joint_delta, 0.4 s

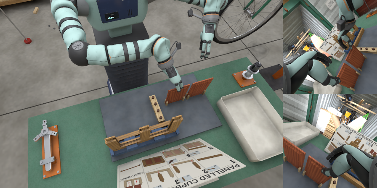R joints 92 16 -74 85 74 -85 123, 500 158 200, 0 32 -95, 100 2 1, 26, tips 13 20 104, 18 58 105, 4 59 105. L joints 21 70 9 134 96 -93 53, 419 291 280, 22 -4 -98, -91 36 -22, 46, tips 13 -10 105, 18 -69 105, 3 -69 105. Torso joints 291. Base. Camera 815 -98 832, -44 12 -89, 29 96 -2

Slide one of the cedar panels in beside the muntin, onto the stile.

R499473502461488517493501t500500500m500500500 L479514526482533502498501i500500500m500500500 B500500500
